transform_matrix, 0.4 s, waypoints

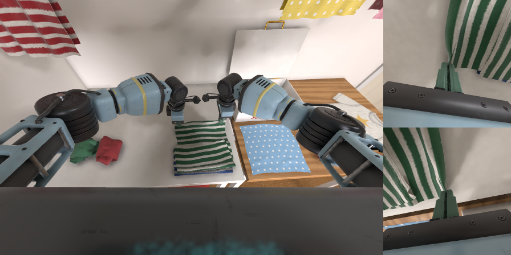R 582 -141 174, 0 0 -100, 100 6 0, 3. L 561 60 175, 2 1 -100, -100 -7 -2, 3. Base. Head 0 55. Camera 144 0 736, 57 0 -82, 0 -100 0
right matrix: -0.063 0.998 0.001 0.582 0.998 0.063 -0.002 -0.141 -0.002 0.001 -1.000 0.174; gripper: 0.003
left matrix: 0.070 -0.997 0.015 0.561 -0.998 -0.070 0.008 0.060 -0.007 -0.016 -1.000 0.175; gripper: 0.003
base: 0.000 0.000 0.000
head: 0.000 0.959

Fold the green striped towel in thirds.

right matrix: -0.063 0.998 -0.003 0.555 0.998 0.063 -0.001 -0.143 -0.001 -0.003 -1.000 0.198; gripper: 0.004
left matrix: 0.070 -0.997 0.011 0.534 -0.998 -0.070 0.007 0.059 -0.006 -0.011 -1.000 0.199; gripper: 0.004
head: 0.000 0.957
